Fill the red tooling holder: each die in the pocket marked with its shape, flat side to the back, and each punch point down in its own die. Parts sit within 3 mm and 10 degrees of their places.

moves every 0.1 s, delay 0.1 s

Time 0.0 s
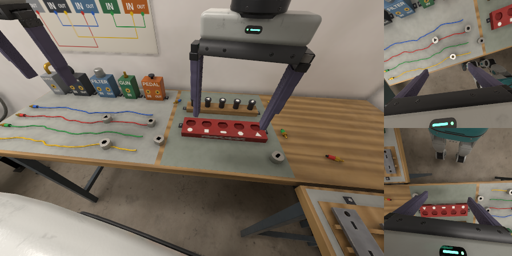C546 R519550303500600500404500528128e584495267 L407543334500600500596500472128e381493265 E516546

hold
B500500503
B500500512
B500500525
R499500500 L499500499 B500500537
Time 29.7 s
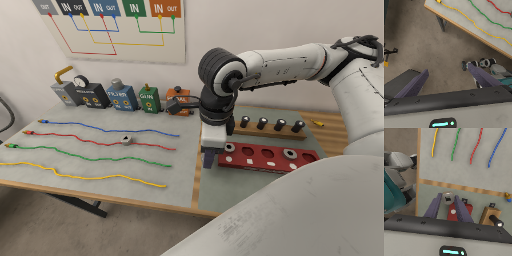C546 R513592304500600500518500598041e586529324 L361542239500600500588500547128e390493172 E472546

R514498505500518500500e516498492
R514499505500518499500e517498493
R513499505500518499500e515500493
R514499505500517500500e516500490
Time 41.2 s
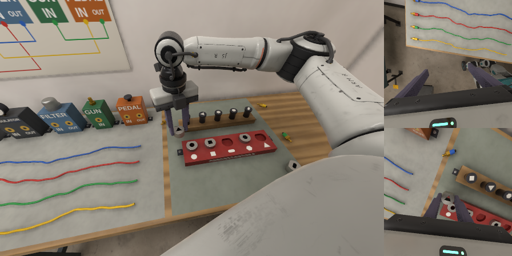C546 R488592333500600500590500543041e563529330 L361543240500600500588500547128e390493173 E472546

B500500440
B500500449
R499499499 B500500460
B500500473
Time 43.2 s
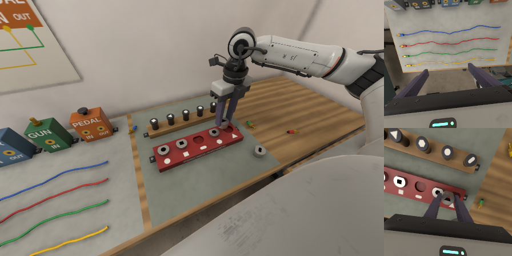C546 R536595346500600500584500554041e603534315 L361543239500600500588500547128e390493172 E472546

R513518504500498500500
R504512501
hold
hold
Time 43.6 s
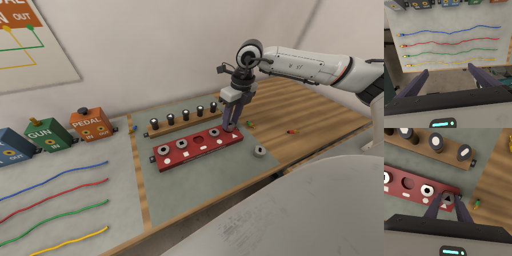C546 R538599347500600500583500555041e605536313 L361543239500600500588500547128e390493172 E472546

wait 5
R499500500
R499502499
R500504499
R500506500
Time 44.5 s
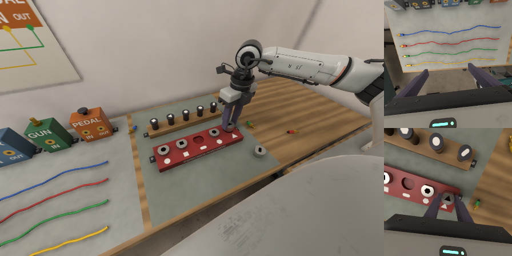C546 R538600347500600500583500555041e605536313 L361543239500600500588500547128e390493172 E472546

R500507500
R500508500e501497498
R500505500501500500500e501496499
hold
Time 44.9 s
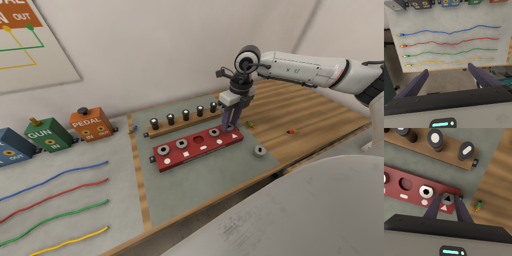C546 R538603347500600500583500555041e605536313 L361543239500600500588500547128e390493172 E472546

hold
hold
R500500500500500500521
hold
hold
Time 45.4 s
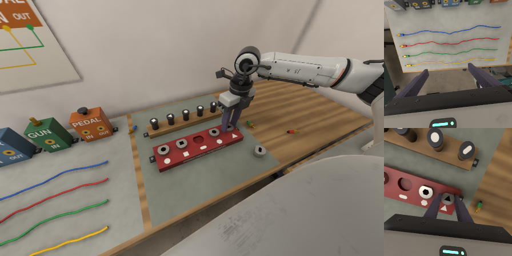C546 R538603347500600500583500555042e605536313 L361543239500600500588500547128e390493172 E472546

hold
hold
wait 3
R501490499
R503481496500499500500
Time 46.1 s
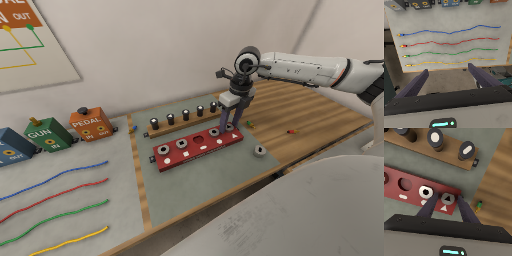C546 R538603347500600500583500555062e605535313 L361543239500600500588500547128e390493172 E472546

R512484486500496500500
R524492475500494500500
R530496469500493500500
R532499466499493500500
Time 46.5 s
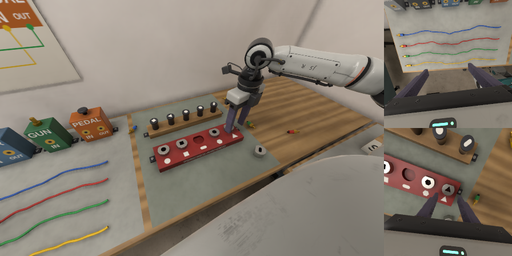C546 R545597339500600501580500561062e615536304 L361543239500600500588500547128e390493172 E472546

R532501466499493500500
R531503467499493500500
R525510473499493499500
R518519480499495499500
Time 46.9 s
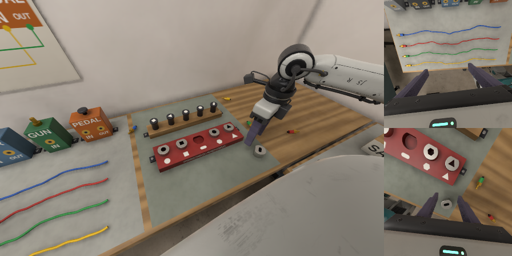C546 R560599323500600501571500570062e626538287 L361543239500600500588500547128e390493173 E472546

R510522489499497500500
R504520497
R501512500
hold
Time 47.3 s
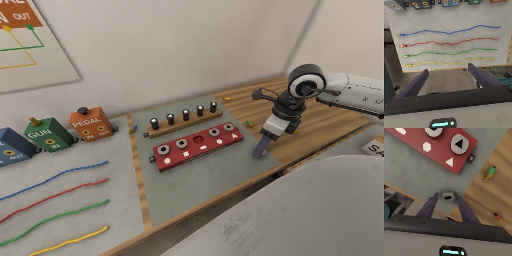C546 R563607320500600500569500572062e628538282 L361543239500600500588500547128e390493172 E472546

hold
hold
R499500500500500500466
hold
R500500500
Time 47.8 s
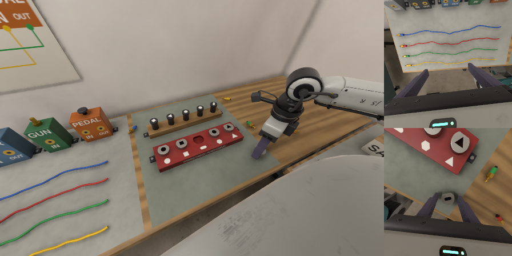C546 R563607320500600500569500572062e628538282 L361543239500600500588500547128e390493172 E472546

hold
hold
hold
hold
R498487501500504500500
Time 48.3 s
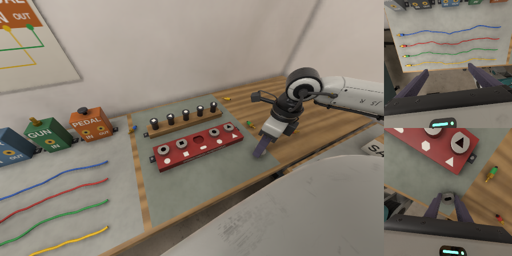C546 R563607320500600500569500572041e628538282 L361543239500600500588500547128e390493172 E472546

R493474502500508500500
R480469504500511499500
R466471507500514499500
R455479510500516500500
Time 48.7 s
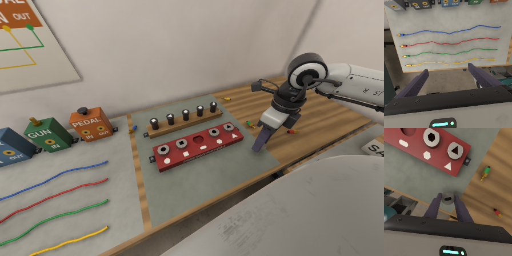C546 R556596322500600500579500562041e622537293 L361543239500600500588500547128e390493173 E472546

R450489511500516500500e463490549
R448496511500516500500e460489546
R447498512501517501500
R447499511501517501500
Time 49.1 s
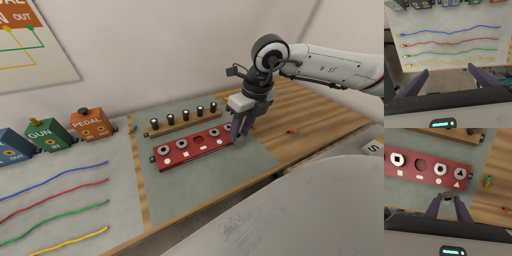C546 R534592327501600500592499540041e604533314 L361543239500600500588500547128e390493172 E472546

R448500511500516501500
R451504511500516501500
R456509509501515501500
R471515506501511501500
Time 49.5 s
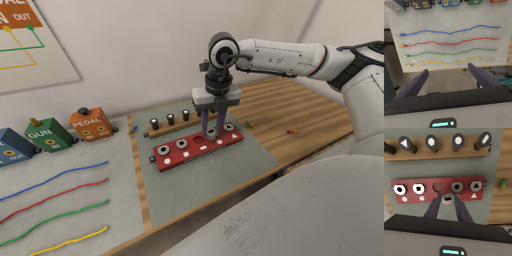C546 R510594332501600500599499514041e584532326 L361543239500600500588500547128e390493172 E472546

R486518504500507501500
R496512502500504501500
hold
hold
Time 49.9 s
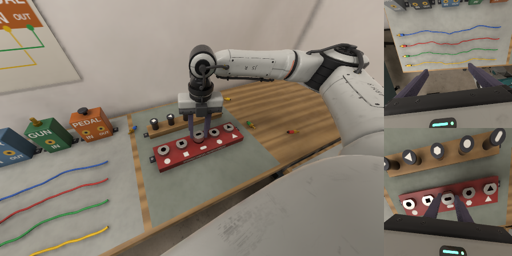C546 R506599333500600500600500507041e581534327 L361543239500600500588500547128e390493172 E472546

hold
R500501500e499497500
R500503500
R500504500
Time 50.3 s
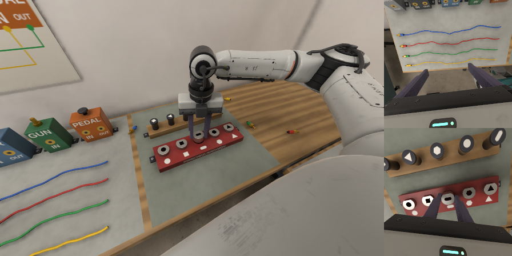C546 R506600333500600500600500507041e581533327 L361543239500600500588500547128e390493172 E472546

R500505500
R501507500
R500509500
hold
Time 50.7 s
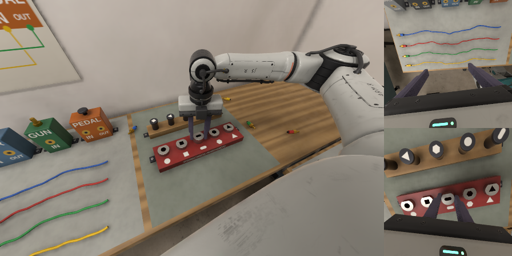C546 R506602333500600500600500507041e581535327 L361543239500600500588500547128e390493172 E472546

hold
hold
R500500500500500500521
hold
hold
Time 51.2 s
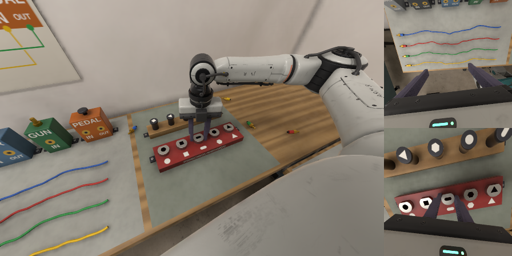C546 R506603333500600500600500507054e581535327 L361543239500600500588500547128e390493172 E472546

hold
hold
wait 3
R500488500500500500490
R497475502500501500500
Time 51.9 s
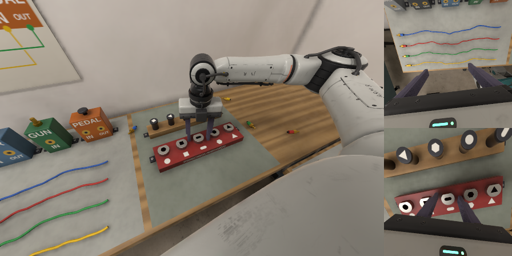C546 R506601333500600500600500507062e581534327 L361543239500600500588500547128e390493172 E472546

R488467509500502500500
R479466516500502500500
R469474524500503499500
R462485529500503500500
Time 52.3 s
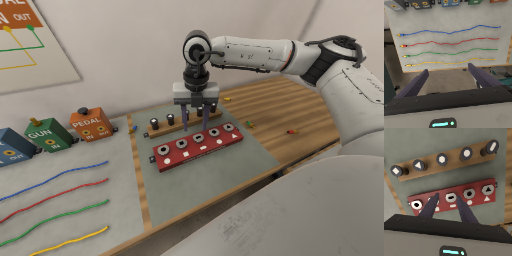C546 R499589338500600500600500504052e571529329 L361543239500600500588500547128e390493172 E472546

R458494532500503500500
R459500532501503500500
R467513526
R476525520502502501500
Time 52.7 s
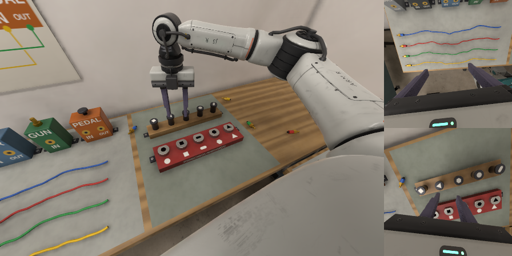C546 R482587351501600499600499499052e551529331 L361543239500600500588500547128e390493172 E472546

R487529511
R496525504
R500515501e501503501
hold
